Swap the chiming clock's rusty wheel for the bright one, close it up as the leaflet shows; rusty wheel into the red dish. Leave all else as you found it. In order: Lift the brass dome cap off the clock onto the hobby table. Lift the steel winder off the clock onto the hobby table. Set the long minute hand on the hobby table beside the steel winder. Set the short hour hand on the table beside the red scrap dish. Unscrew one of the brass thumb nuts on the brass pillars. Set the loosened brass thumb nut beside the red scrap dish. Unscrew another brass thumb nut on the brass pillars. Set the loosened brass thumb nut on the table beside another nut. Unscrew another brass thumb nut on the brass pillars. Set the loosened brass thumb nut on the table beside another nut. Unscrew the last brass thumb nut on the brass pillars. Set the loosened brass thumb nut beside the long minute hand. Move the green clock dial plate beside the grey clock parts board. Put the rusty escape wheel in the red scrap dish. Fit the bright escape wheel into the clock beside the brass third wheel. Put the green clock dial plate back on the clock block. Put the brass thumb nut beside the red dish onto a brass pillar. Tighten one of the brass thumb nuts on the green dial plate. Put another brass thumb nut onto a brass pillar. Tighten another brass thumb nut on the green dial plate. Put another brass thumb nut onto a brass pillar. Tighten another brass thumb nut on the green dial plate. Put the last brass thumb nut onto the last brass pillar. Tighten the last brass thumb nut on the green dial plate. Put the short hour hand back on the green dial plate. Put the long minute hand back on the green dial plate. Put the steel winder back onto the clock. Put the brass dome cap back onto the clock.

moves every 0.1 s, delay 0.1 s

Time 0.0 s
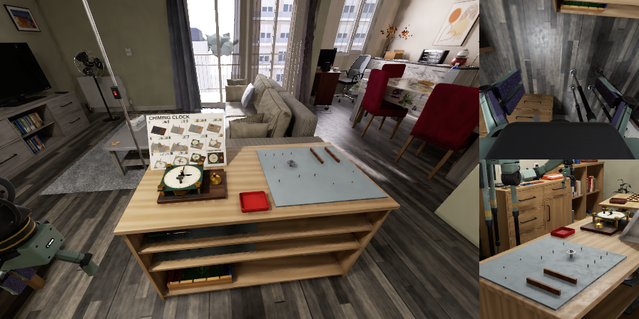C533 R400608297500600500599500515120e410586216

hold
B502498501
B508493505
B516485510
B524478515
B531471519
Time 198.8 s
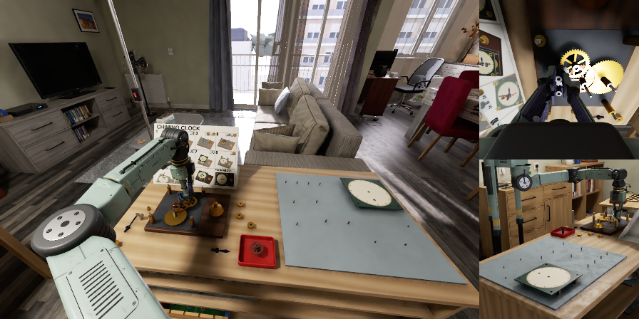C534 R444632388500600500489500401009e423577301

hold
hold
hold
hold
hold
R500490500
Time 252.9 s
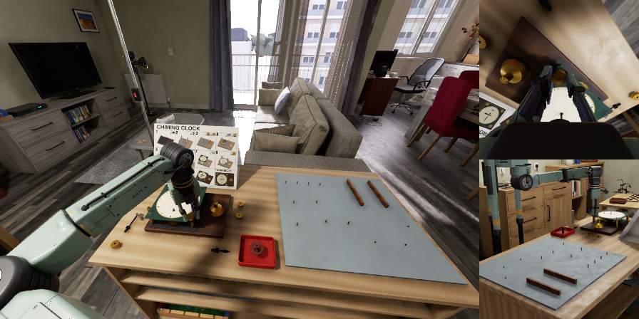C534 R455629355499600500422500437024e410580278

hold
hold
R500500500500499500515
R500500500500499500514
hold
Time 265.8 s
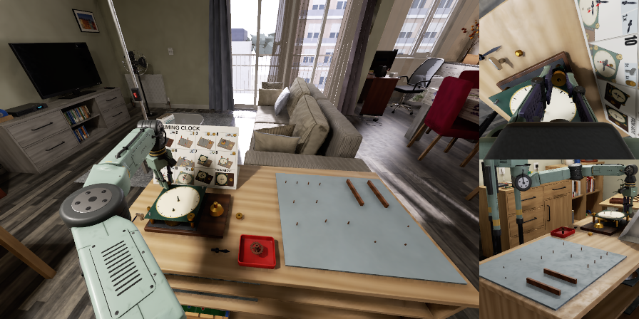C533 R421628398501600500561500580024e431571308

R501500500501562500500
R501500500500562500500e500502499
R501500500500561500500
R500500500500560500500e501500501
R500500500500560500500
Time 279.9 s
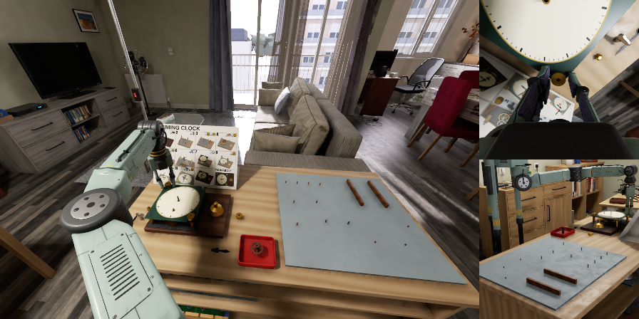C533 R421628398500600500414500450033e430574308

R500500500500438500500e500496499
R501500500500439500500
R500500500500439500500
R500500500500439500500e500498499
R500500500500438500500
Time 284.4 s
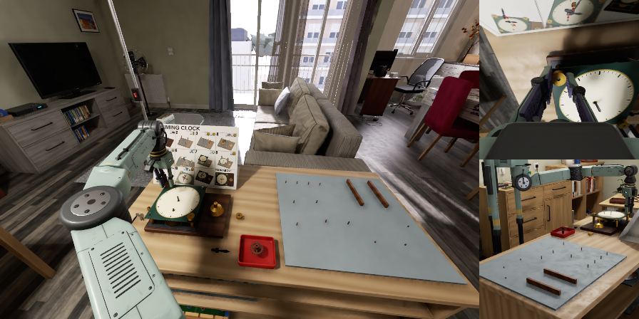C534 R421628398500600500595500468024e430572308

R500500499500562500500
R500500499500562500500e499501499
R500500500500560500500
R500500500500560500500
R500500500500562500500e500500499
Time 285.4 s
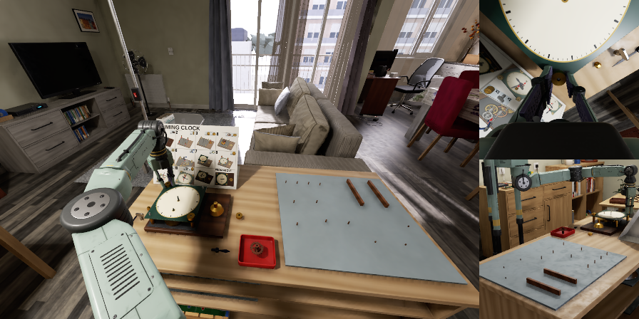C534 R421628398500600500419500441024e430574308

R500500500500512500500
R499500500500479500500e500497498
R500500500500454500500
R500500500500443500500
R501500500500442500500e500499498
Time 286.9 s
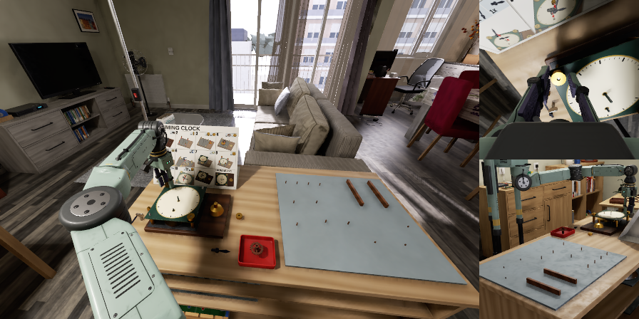C534 R421628398500600500593500463033e430572308

R500500500500441500500
R500499501500441500500
R500500501500440499500e501497500
R500501500500441500500
R499499500500440500500
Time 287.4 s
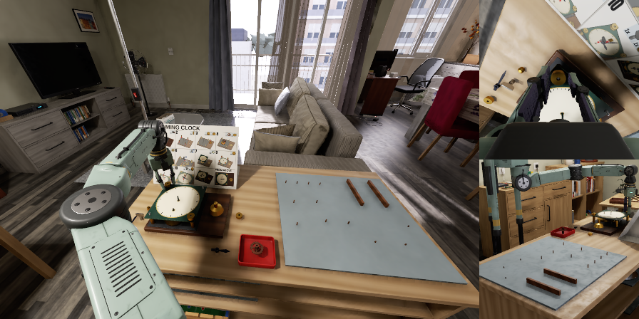C534 R421628398501600500577500563033e430571308

R500500500500441500500e500498499
R499500500500441500500
R500500500500440500500
R499500500500441500500e501496500
R500500500500445500500
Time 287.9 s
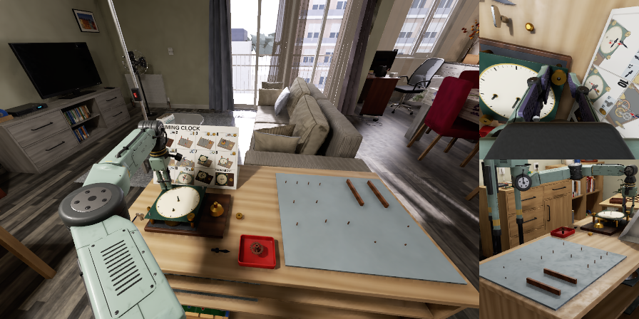C533 R421628398500600500480500598033e430570308

R500499500500463500500
R500500500
hold
hold
R500500500500501500485
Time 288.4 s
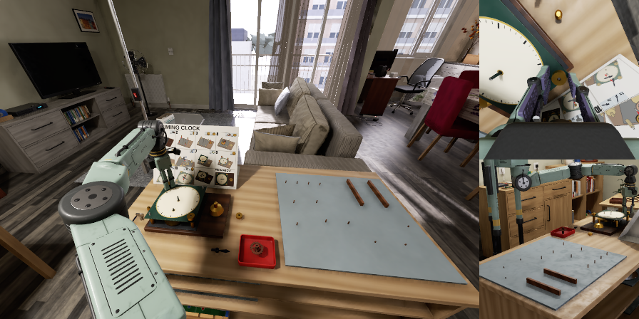C534 R421628398500600500434500575033e431569308

R500499500500504500500
R500499500500522500500
R500500500500542500500e500500499
R501500500500553500500
R501500500500554500500
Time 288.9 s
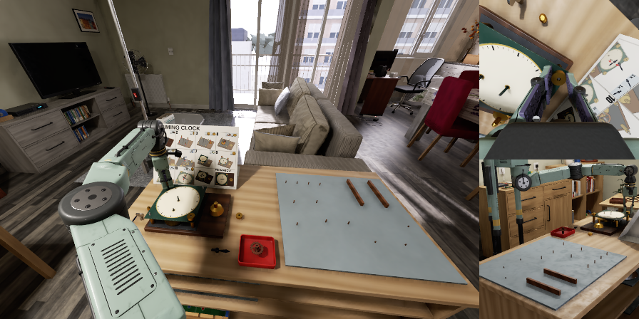C534 R421628398500600500468500595024e431570308

R501500500500555500500e499503498
R501500500500555500490
R501500500500555500500
R501500500500553500500e500501500
R501500500500554500500
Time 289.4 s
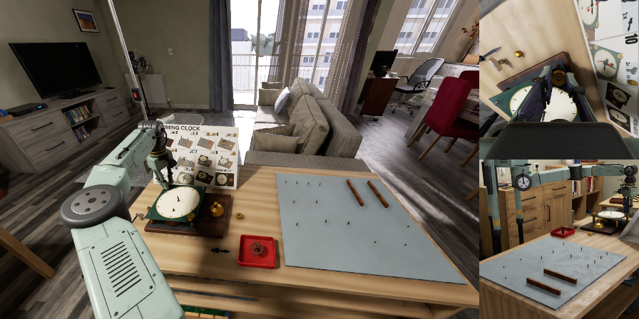C534 R421628398500600500553500585024e430571308

R501500500500555500500
R501500499500554500500e499501499
R500500499500553500500
R500500500500545500500
R500500500500537500500e501499502
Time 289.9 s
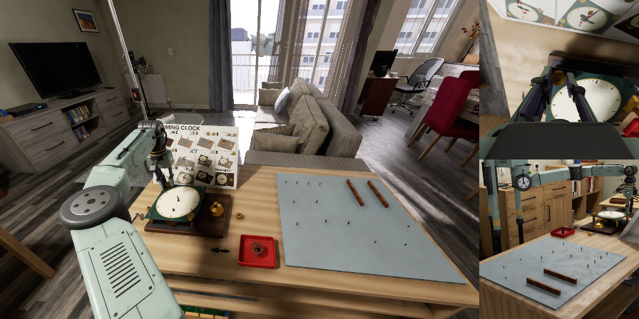C534 R421628398500600500600500496024e430572308

R500500500500533500500
R500500500500532500500
R500500500500532500500
R500500500500532500500
R500500500500532500500e500499500
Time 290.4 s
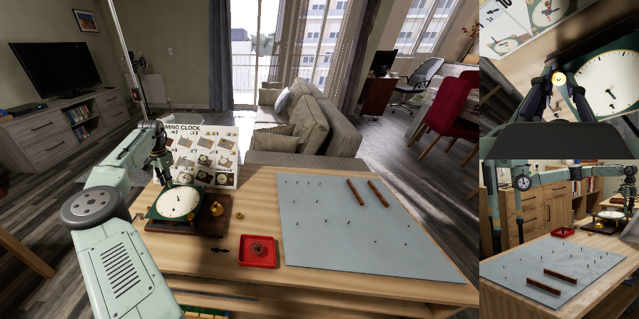C533 R421628398500600500580500440024e430572308

R500500500500532500500
R500500500500532500500
R500500500500532500500
R500500500500532500500
R500500500500533500500e501497502
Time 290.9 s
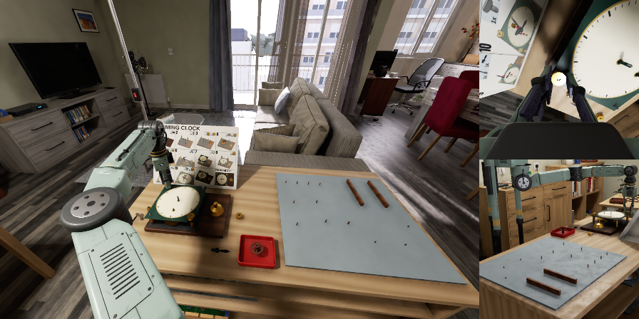C534 R421628398500600500535500406024e430573308

R500500500500533500500
R500500500500532500500
R500500500500533500500
R500500500500532500500
R500500500500492500500e500499500
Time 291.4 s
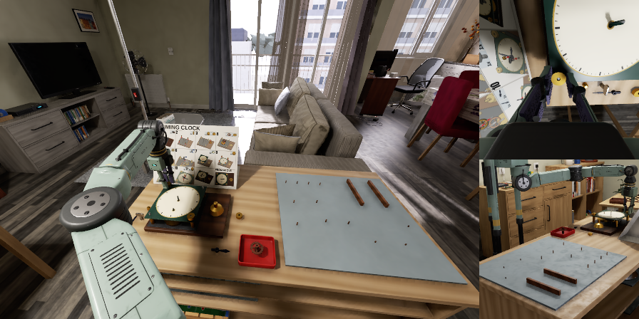C534 R421628398500600500484500401024e430573308

hold
hold
hold
hold
R501500500500500500515
R501500500500500500514
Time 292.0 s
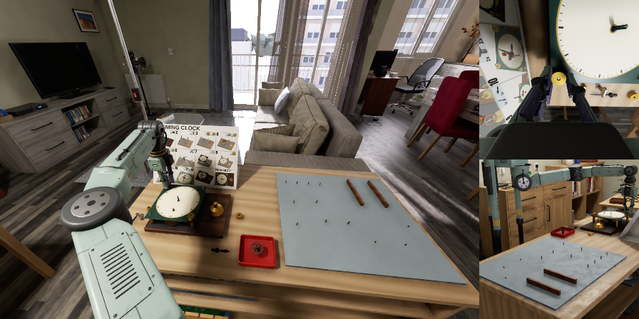C534 R421628398500600500491500400024e430573308

hold
hold
hold
hold
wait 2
R500490500500498500500
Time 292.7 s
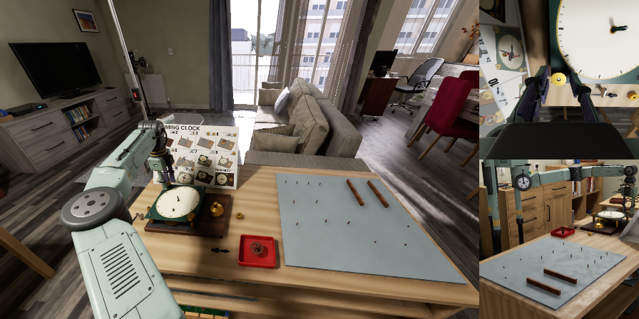C533 R421628398500600500491500400038e430573308

R504480498500495500504
R521476493500487500500
R539481486500477500500e490485486
R553486482500470500500
R559490479500467500500
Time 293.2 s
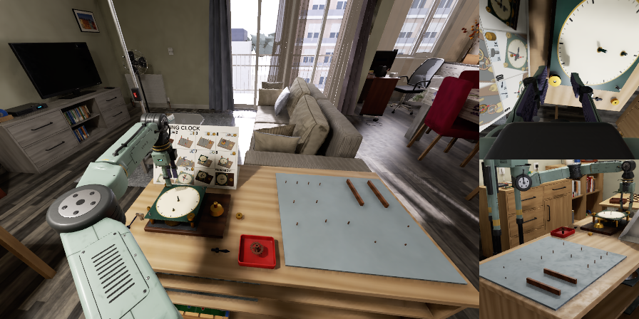C534 R429620395500600500509500400042e428568305

R561495478500466499500e494491490
R562498478499466499500e499490495
R563501478499466499500e502490499
R563503479499466499500e505492503
R562505478499466498500e507492506
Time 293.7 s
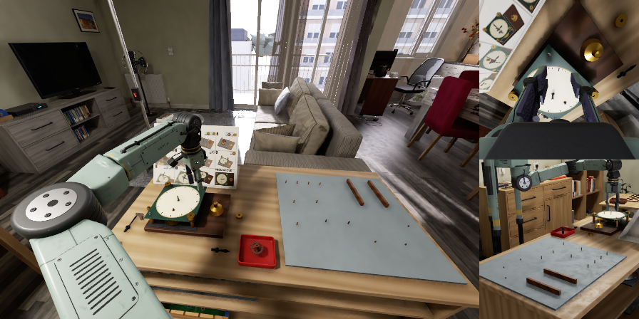C533 R460617384499600501564501423042e426562300

R562508478500466499500e509492508
R561513479500466499500e512494512
R557519480500467499500e513498514
R545529484499472499500e512505515
R530537490499478499500e508509512
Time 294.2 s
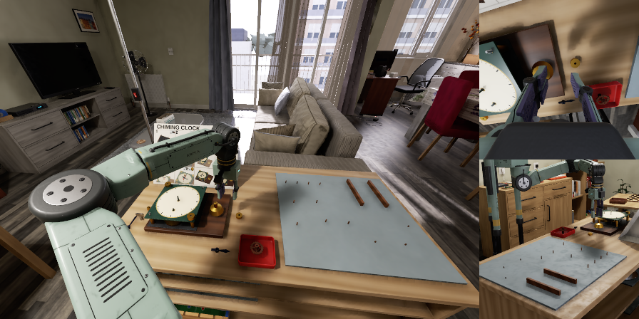C533 R491623372499600501596501473042e431559305

R514535496500488499500
R505526498
R500514499
hold
hold
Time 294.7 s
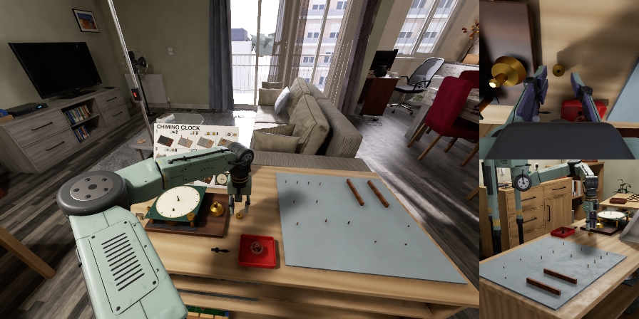C534 R499637369500600500600500493042e433564309

hold
R500509500
R500518500
R500522500
R500519500
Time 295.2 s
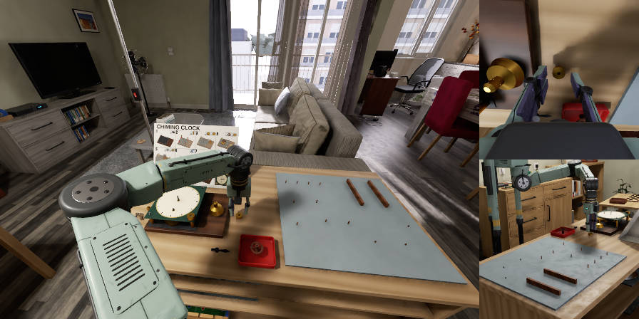C533 R499639370500600500600500493042e433566309

R500511500
hold
hold
R500500500500500500476
hold
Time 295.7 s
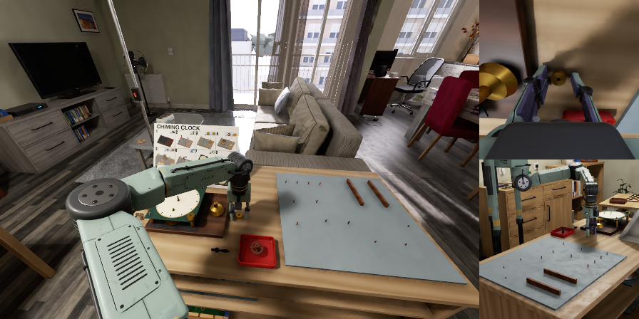C533 R499646369500600500600500493042e432569310

hold
hold
hold
hold
hold
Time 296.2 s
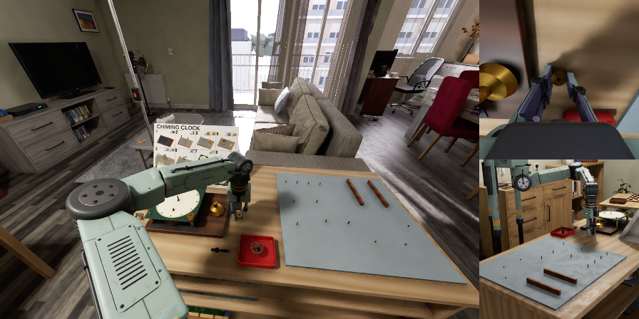C534 R499646369500600500600500493025e432569310

hold
R500500500500500500490
hold
hold
hold
hold
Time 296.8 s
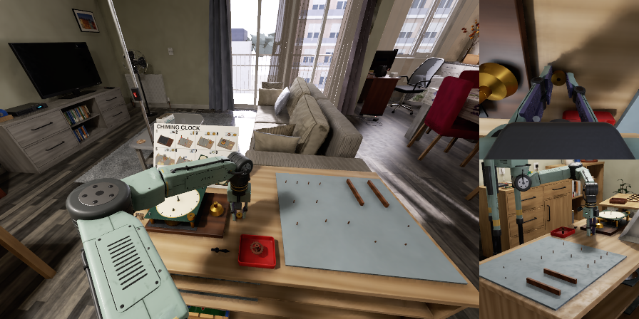C533 R499646369500600500600500493024e432569310

hold
R500488500e501491499
R500476500500498500500e501484497
R498465501500487500500e501479495
R494460504500473500500e501476493
R486458509499458500500e501475492
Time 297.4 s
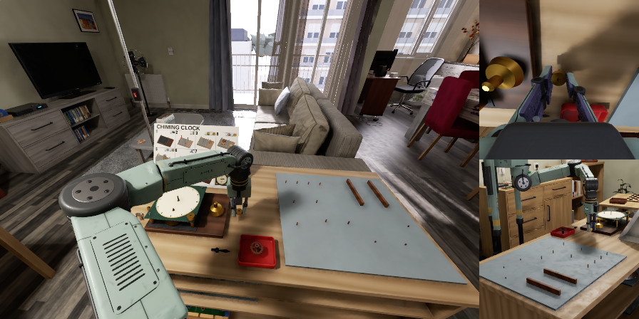C533 R498638370500600500600500500024e433563309

R478462514499449499500e501477491
R470468518500445500500e497491493
R465472522500442500500
R463478523500442500500
R462481524500443501500e500499499
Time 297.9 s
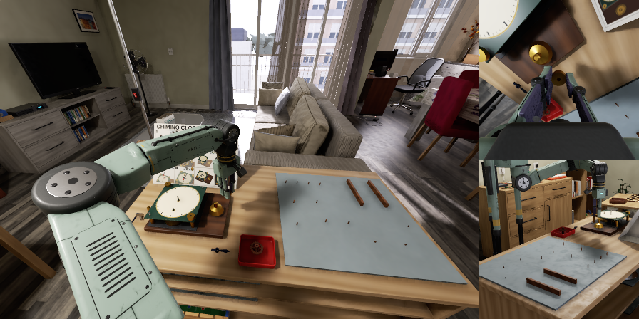C533 R488620376500600500570500571024e432555305

R460485525500443501500
R459489525500443500500
R460495524500445501500
R465500521501452501500e505499505
R477509514501467501500e503500503
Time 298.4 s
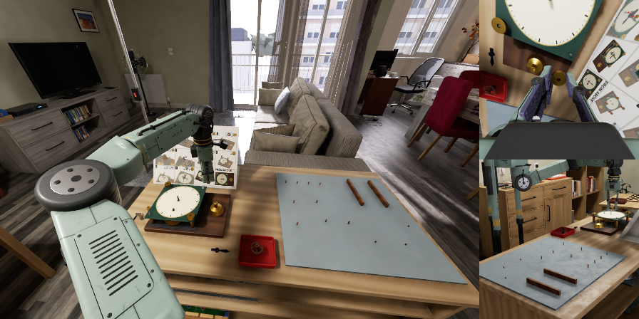C534 R468612389501600500474501597024e433555306

R488513507501480501500
R497511503500491501500
R499504501500497500500
hold
R500500499
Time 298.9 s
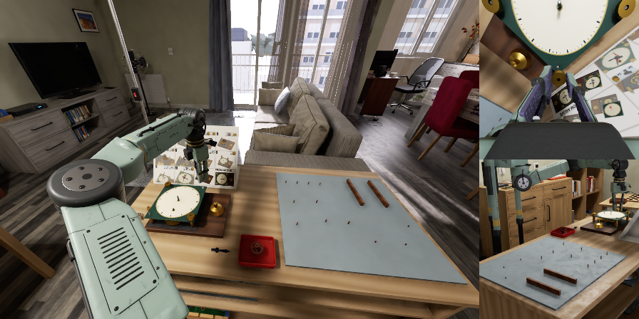C534 R459616394500600500436500576024e434556307

R501502500500499500500
R501509500500491500500
R501516500500484500500
R500522499500486500500
R500522499500491500500
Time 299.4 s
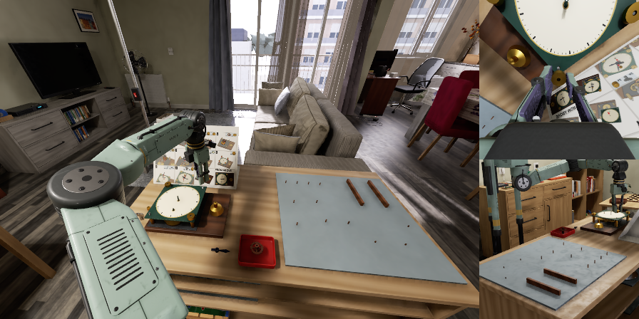C533 R459618394500600500429500571024e434557307

R500519500e498506500
R500513500e499502499
R500507500
hold
hold
